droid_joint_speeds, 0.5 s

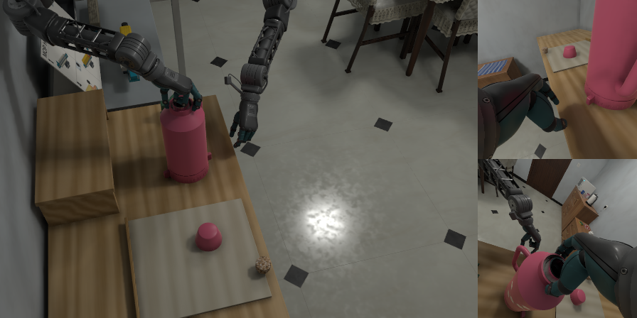R joints 71 33 -80 89 89 -55 -25, 560 -28 286, 0 0 -100, 27 96 0, 62, tips 15 8 125, 25 85 126, 7 85 125, -10 43 56. L joints 9 32 -37 93 25 -38 46, 514 140 52, 1 -42 -91, -100 -3 0, 22, tips 15 -21 125, 15 -72 125, 6 -43 74, -10 -40 66. Torso joints 486. Base. Camera 1627 -118 1263, -64 16 -75, 24 97 0

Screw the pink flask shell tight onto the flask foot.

[-0.28, -0.06, 0.20, 0.44, -1.53, -0.52, 2.29, 0.51, 0.003, 0.001, 0.000, 0.000, 0.000, 0.000, 0.000, 0.000, 0.000, 0.000, 0.000, 0.000, 0.00, 0.00, 0.00, 0.00, 0.00, 0.00, 0.00, 0.78, 0.000, 0.000, 0.000, 0.000, 0.000, 0.000, 0.000, 0.000, 0.000, 0.000, 0.000, 0.000, -0.001, 0.000, 0.000, 0.000]
